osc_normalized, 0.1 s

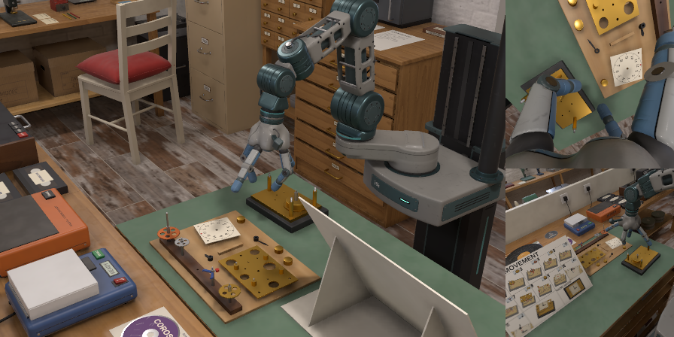R 526 -63 950, 16 4 -99, 37 -93 2, 47, tips 0 -33 158, 124 0 138, 0 33 157, -124 0 138. Base. Camera 1292 1094 1725, -47 -75 -47, -84 54 -1

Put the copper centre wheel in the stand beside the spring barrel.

[0.144, -0.024, -0.003, 0.012, 0.000, -0.054, 0.50, 0.000, -0.005, 0.006, 0.012, 0.000, -0.012, 0.000, 0.024, 0.006, -0.012, 0.000, -0.006, 0.000, 0.000, 0.000]
